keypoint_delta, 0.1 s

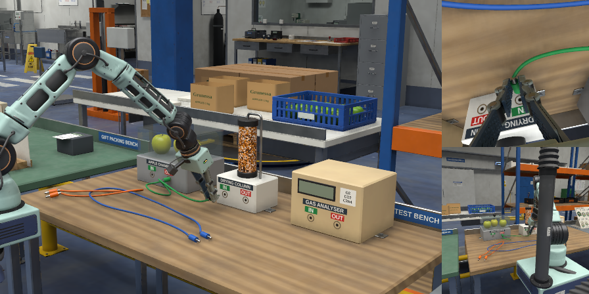R -32 598 1906, 32 88 35, -73 0 68, 14. Base. Camera 651, 0 22 97, 100 0 0

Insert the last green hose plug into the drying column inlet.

R500500500490500509510500490 B500500500
